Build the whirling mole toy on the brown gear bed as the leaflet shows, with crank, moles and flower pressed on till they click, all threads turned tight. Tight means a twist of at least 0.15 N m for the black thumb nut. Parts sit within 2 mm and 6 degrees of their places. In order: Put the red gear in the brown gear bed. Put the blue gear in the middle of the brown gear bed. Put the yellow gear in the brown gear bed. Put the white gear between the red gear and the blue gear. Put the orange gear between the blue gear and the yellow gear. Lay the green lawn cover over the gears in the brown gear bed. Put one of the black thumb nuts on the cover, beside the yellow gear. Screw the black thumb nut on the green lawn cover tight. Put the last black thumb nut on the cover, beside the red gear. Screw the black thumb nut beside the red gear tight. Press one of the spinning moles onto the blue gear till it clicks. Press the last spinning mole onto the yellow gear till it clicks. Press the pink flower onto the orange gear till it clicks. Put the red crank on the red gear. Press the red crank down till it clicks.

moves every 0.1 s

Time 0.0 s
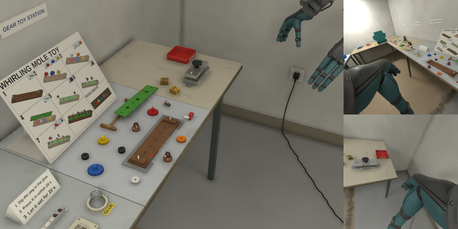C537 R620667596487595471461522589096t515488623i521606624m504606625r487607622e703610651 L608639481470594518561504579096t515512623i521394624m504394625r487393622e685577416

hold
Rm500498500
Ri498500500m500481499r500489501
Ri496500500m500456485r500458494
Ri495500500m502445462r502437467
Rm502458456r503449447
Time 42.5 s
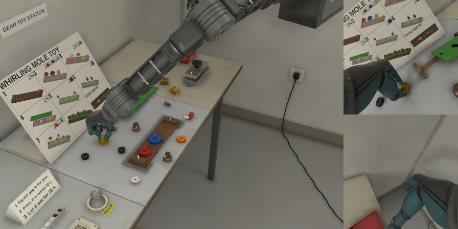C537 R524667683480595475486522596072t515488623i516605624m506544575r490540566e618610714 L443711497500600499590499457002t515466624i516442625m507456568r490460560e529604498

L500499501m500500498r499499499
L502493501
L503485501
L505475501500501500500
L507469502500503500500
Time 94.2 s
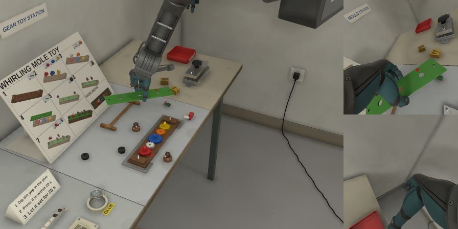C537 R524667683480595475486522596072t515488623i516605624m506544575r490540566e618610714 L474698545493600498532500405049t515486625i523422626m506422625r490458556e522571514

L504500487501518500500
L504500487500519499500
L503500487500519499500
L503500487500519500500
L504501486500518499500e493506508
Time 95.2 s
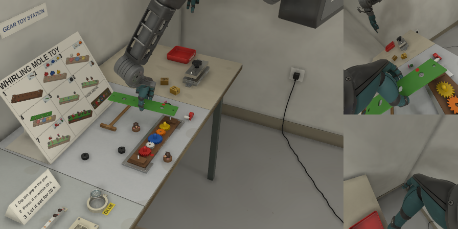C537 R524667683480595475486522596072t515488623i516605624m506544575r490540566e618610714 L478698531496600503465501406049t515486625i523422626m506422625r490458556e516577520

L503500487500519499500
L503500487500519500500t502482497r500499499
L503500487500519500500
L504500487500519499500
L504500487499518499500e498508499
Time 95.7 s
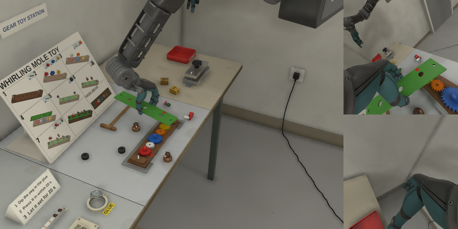C537 R524667683480595475486522596072t515488623i516605624m506544575r490540566e618610714 L480698524499600504435502424049t516486624i523422626m506422625r490457555e514581521

L503500488499518500500e501506495
L503500488500519500500e504506491
L503500487500519500500e502506494
L503500487499518500500e500504498
L503499488499519499500
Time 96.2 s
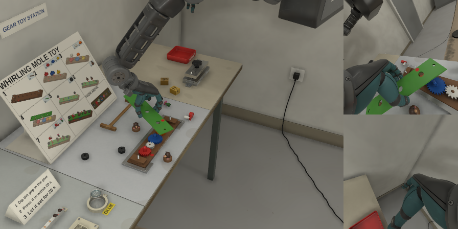C537 R524667683480595475486522596072t515488623i516605624m506544575r490540566e618610714 L482698518500600503413502450049t516486624i523422626m506422625r490457555e515584519

L504500487499519499500
L504500487500519500500e501502497
L504500487500519500500e502501496
L504500488499518500500
L503500488499518500500
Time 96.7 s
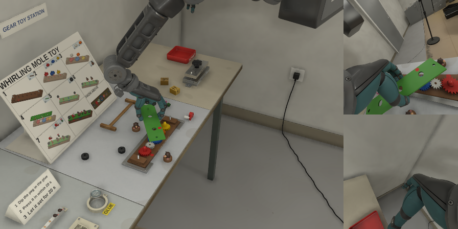C537 R524667683480595475486522596072t515488623i516605624m506544575r490540566e618610714 L484698511502600502402502483049t516486624i523422626m506422625r490457555e515585519

L503500488499519500500
L504500487499519500500
L504500487499519500500
L504500487499519500500
L504500488499519500500
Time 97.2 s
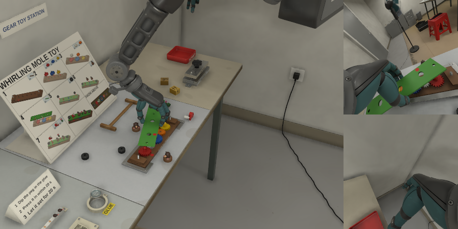C537 R524667683480595475486522596072t515488623i516605624m506544575r490540566e618610714 L486698504503600500402503518049t516486624i523422626m506422625r490457555e514582522

L505502486499518500500
L505504485499517500500
L504507486499514500500
L503510489500511500500
L502513494500506500500e501509494
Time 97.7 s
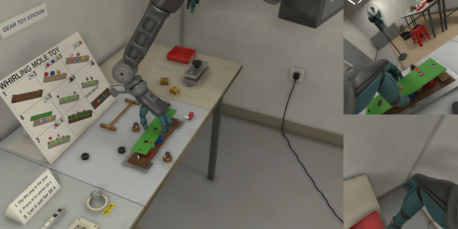C537 R524667683480595475486522596072t515488623i516605624m506544575r490540566e618610714 L488702497503600498410503543049t516486624i523422626m506422625r490457555e514581523

L501513498500503500500t500482497e501512492
L500509499e501509494
hold
hold
hold
L500499500
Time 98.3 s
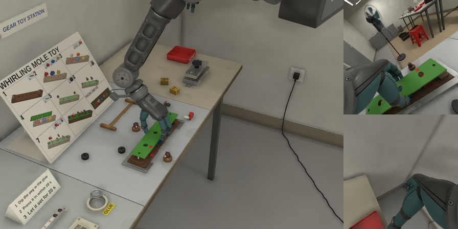C537 R524667683480595475486522596072t515488623i516605624m506544575r490540566e618610714 L488705497503600498410503544049t515486624i523422626m506422625r490457555e514584520

Le503499496
L499499500
L499499499500501500500e503501494
L498500500500502500500e502502495
L499503500e502503496
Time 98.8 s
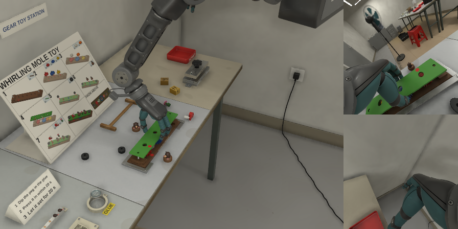C537 R524667683480595475486522596072t515488623i516605624m506544575r490540566e618610714 L487705497503600498411503545049t515486624i523422626m506422625r490457555e515585518

L501506500e502505496
L500506500e503505495
L500506500e502507495
L500506500e503508493
L500506500e503508493
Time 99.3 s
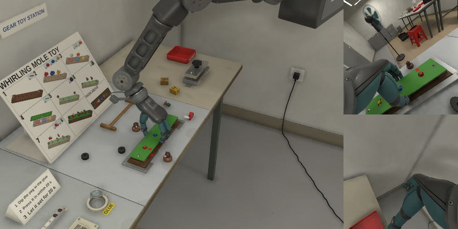C537 R524667683480595475486522596072t515488623i516605624m506544575r490540566e618610714 L488708497503600498411503545049t515486624i523422626m507422625r490457555e516589515

L499505500e503507494
L500504500e503506494
L500502500500500501500
L500501500
hold
hold
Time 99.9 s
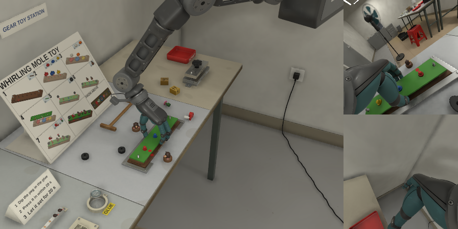C537 R524667683480595475486522596072t515488623i516605624m506544575r490540566e618610714 L488710497502600498411503545049t515487624i524422626m506422625r490457555e517591513

Lt500489499i500506499m499505499
Lt500498500i500501500m500501500
L500500500t500502500i500498500m500498500
Lt500504500i500496500m500496500
Lt500507500i500492500m500492500r500501502
Lr500501505
Lt500503500i500496500r500501506
Lr500501505
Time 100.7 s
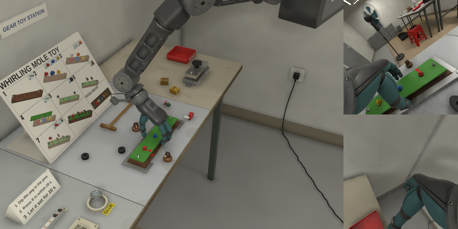C537 R524667683480595475486522596072t515488623i516605624m506544575r490540566e618610714 L488710497502600498411503545065t515494625i524414626m506414626r490458560e517591513

Lt500499500r500501505
Lr500501504
L500498500r500501503
L501493501r500501502
L501490502
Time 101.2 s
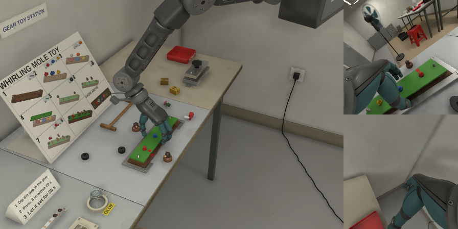C537 R524667683480595475486522596072t515488623i516605624m506544575r490540566e618610714 L488708497502600498411503545064t515493625i524414626m506413626r490460565e517589513

L501490502
L501493501
hold
L500499500
hold
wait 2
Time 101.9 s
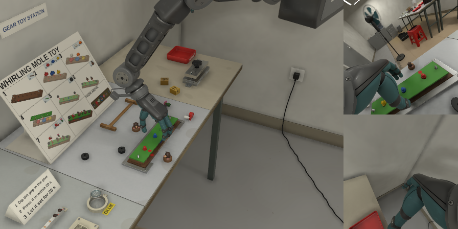C537 R524667683480595475486522596072t515488623i516605624m506544575r490540566e618610714 L488705497502600498411503545064t515493625i524414626m506413626r490460566e518586514

Lt500503500i499495500m499510497
Lt500510500i496489500m499527485
Lt500516499i494484499m499537467
Lt500516498i493486498m500530457
Lm501516469
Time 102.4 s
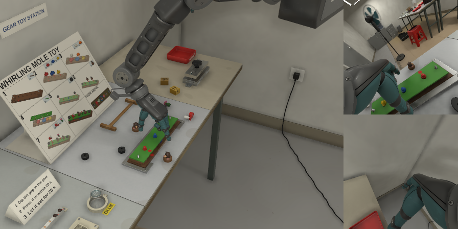C537 R524667683480595475486522596072t515488623i516605624m506544575r490540566e618610714 L488705497502600498411503545070t515509623i517396624m505454586r490460566e518586514

hold
Lm501502493
Lm500500495
hold
hold
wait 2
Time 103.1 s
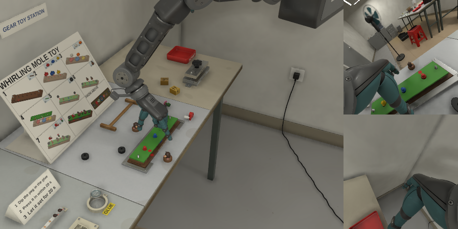C537 R524667683480595475486522596072t515488623i516605624m506544575r490540566e618610714 L488705497502600498411503545072t515512623i515394624m506456575r490460566e518586514

L499494499500496501500t500487502i500506502
L497488499500492502500t500483500i499511502
L495486498500487504500t500484497i500512501
L494489497499484505500t500488491i500511498
L494493497499482505500t501488484i500510492
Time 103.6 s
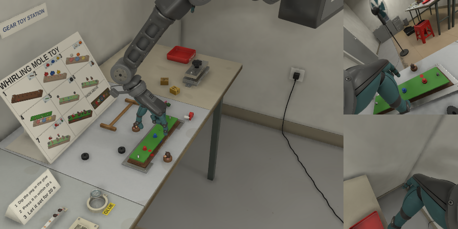C537 R524667683480595475486523596072t515488623i516605624m506544575r490540566e618610714 L486700496497600497404498529046t515493620i515409625m506456574r490460566e519583512

L494495498499482506500t501490486i501513483
L493496497499481506500t501489491i501511485
L492496497500481505500t500497497i501509490
L493498497500481504500t500495499i500503497
L493499497500481504500i500504499
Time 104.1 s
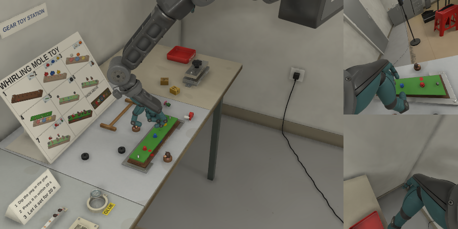C537 R524667683480595475486523596072t515488623i516605624m506544575r490540566e618610714 L482698495489599494401488495025t517481607i516425608m506456574r490460566e521583510

L492499497500481504500t500499499i500502499
L491499497500481504500t500498499i501505498m500500498r500500498
L491499497500481504500t500502500i500501500m500500499r499500500
L492499497500481503500t500498500i500504500m500500498r500500499
L492500497500482503500t500499500i500500501m500500501r500500501
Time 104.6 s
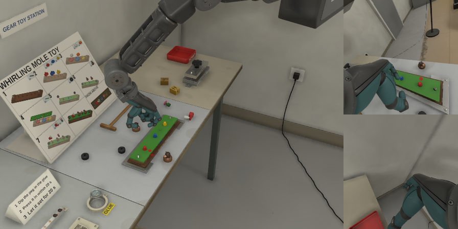C537 R524667683480595475486523596072t515488623i516605624m506544575r490540566e618610714 L477698493485598489410481462021t516479606i517429607m506456573r490460565e522585507

L491500497500481503500t501495499i501504499m500500499r500500499
L491500497501481502500t501500501i500498501m500500501r500500501
L491500497501481502500t500501501m500500501
L492500497501481502500
L491500497501481502500
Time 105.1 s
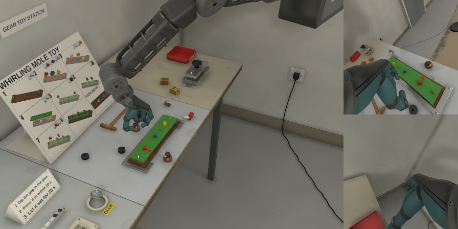C537 R524667683480595475486522596072t515488623i516605624m506544575r490540566e618610714 L473698491485598484429478433020t517477607i517429608m506456574r490460566e524588504

L491500497501481502500
L491500497501481502500
L491500497502481501500
L491500496502481501500
L491501496502480501500
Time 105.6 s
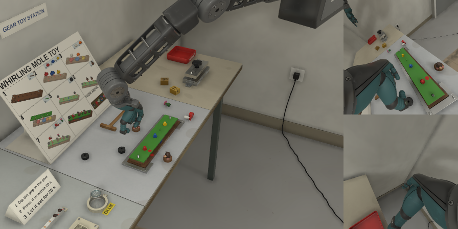C537 R524667683480595475486522596072t515488623i516605624m506544575r490540566e618610714 L468698490488598482457479412020t517477607i517428608m506456574r490460566e525592503

L491502497502480501500
L491502497503481501500
L491502496503481500500
L492503496503481500500
L492504497504481500500
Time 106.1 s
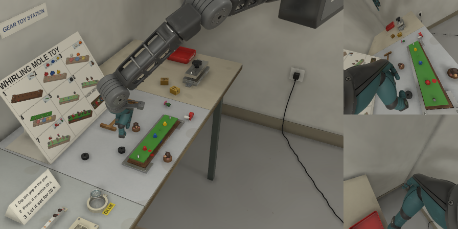C537 R524667683480595475486523596072t515488623i516605624m506544575r490540566e618610714 L464699488494598483491483402020t517477607i517428608m506456574r490460566e527596501

L492505497504481500500
L493506497504481500500
L494507497504482500500
L495508497504482500500
L496508498505481500500
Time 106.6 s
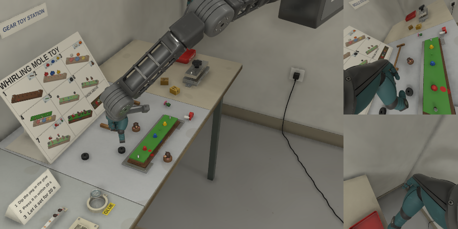C537 R524667683480595475486522596072t515488623i516605624m506544575r490540566e618610714 L461702487499599490525490404020t517477607i517428608m506456574r490460566e528601499

L497509498505481500500
L498512498505482500500
L499514499505483500500
L500515500504487500500
L500514500502493500500
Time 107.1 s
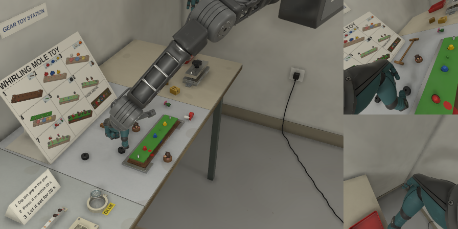C537 R524667683480595475486522596072t515488623i516605624m506544575r490540566e618610714 L460708486501600499553498416020t517477607i517428608m506456574r490460566e530605498

L500509500
L500503500500499501500
hold
hold
L500504500
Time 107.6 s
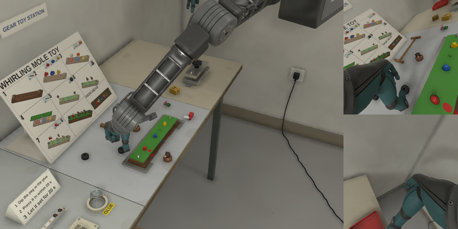C537 R524667683480595475486522596072t515488623i516605624m506544575r490540566e618610714 L460711486500600499556499417020t517477607i517428608m506456574r490460566e531606497

L500508499
L500512499500501499500
L500512499
L500511500
L500508500
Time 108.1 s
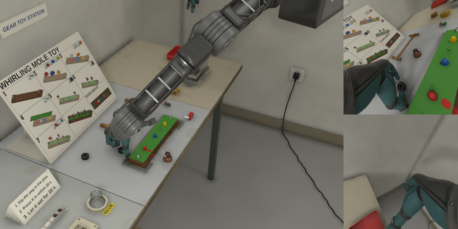C537 R524667683480595475486522596072t515488623i516605624m506544575r490540566e618610714 L460716486501600499555499417020t517477607i517428608m506456574r490460566e533615497

L499505500
hold
hold
Lt501495500i501505500
hold
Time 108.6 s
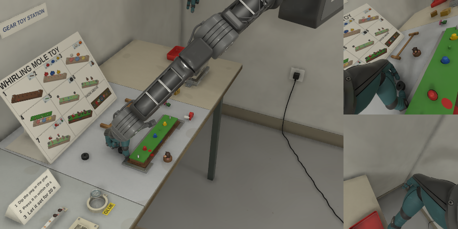C537 R524667683480595475486522596072t515488623i516605624m506544575r490540566e618610714 L460717486501600499555499417019t517477607i517429608m506456574r490460566e533617498

Li500505500
Li500505500
Lt500498500i500505500
Lt500498500i501505500
Lt500501499i500501499
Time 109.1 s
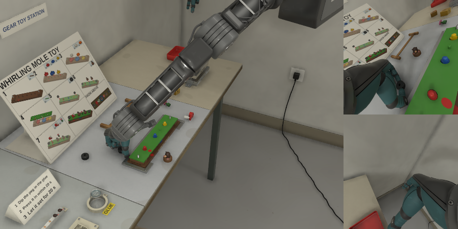C537 R524667683480595475486522596072t515488623i516605624m506544575r490540566e618610714 L460717486501600499555499417012t517473607i518436608m506456574r490460566e533617498

Lt500498498i500502498m500500499r500500499
Lt500496497i500504497m500500497r500500497
Lt501494498i501505498
Lt500496499m500500497r500500497
Lt500495499i501507498m500500497r500500497
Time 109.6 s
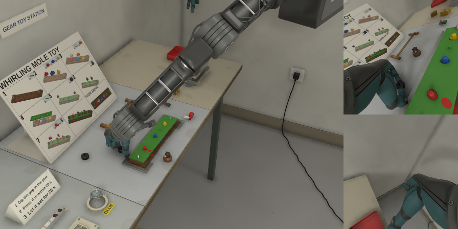C537 R524667683480595475486522596072t515488623i516605624m506544575r490540566e618610714 L460717486501600499555499417010t518471606i518436608m506456571r490460563e533617498

Lm500500497
Lm500500497r500500497
hold
L501499500i501507497m500500497r500499497
L501493500
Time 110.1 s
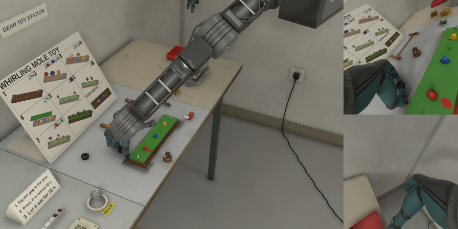C537 R524667683480595475486522596072t515488623i516605624m506544575r490540566e618610714 L460717486501600499555499417010t518471607i518436608m506456567r490460559e533616497

L502485501m500500497r500499498
L503480503
L504479505m500499498r500499499
L506481507
L508483508
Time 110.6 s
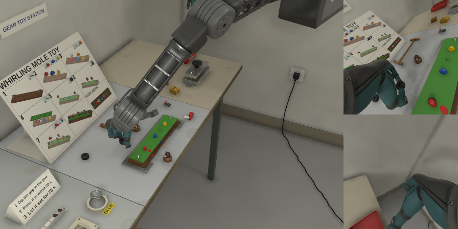C537 R524667683480595475486522596072t515488623i516605624m506544575r490540566e618610714 L462708488501600499555499417010t518471607i518436608m506455563r490458557e528600499

L510486509r500499499
L512489511e490474512
L514493513
L516496516
L520497520
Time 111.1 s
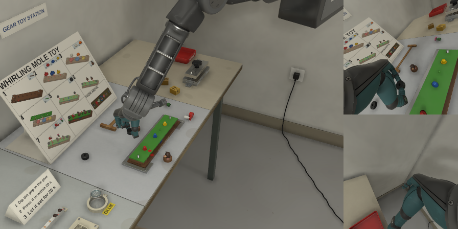C537 R524667683480595475486522596072t515488623i516605624m506544575r490540566e618610714 L468703494500600499555499417010t518471607i518436608m506455563r490457556e524586504

L524498524500500499500
L530499531501500499500
L535500536
L538500538
L537500537
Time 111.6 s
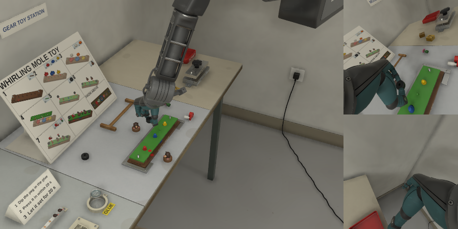C537 R524667683480595475486522596072t515488623i516605624m506544575r490540566e618610714 L484702510501600499556499417010t518471607i518436608m506455563r490457556e526573507

L533500533e505485502
L529500529
L523502523
L518504519
L513507513
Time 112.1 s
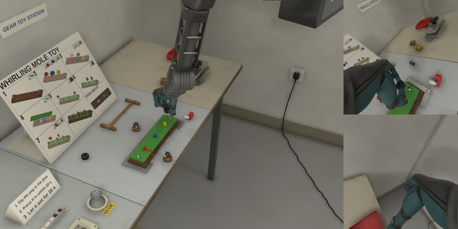C537 R524667683480595475486522596072t515488623i516605624m506544575r490540566e618610714 L499703524501600500556499417010t518471607i518436608m506455563r490457556e529569506

L508510508
L504512504
L501512501
L500508500
hold
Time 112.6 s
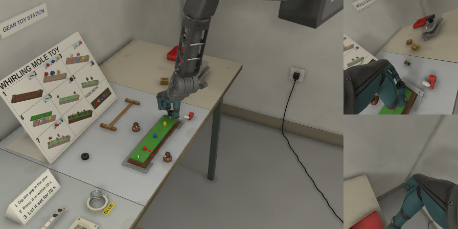C537 R524667683480595475486522596072t515488623i516605624m506544575r490540566e618610714 L501709526501600500556499417010t518471607i518436608m506455563r490457556e529574504

hold
hold
hold
L500499500
L500498499
L499499498
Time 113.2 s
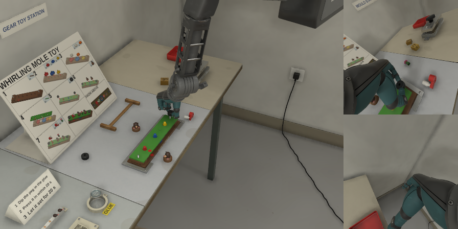C537 R524667683480595475486522596072t515488623i516605624m506544575r490540566e618610714 L501708526501600500556499417010t518471607i518436608m506455563r490457556e529573504

L499500497
L499500497
L499500496501500500500
L499500496
L500502497
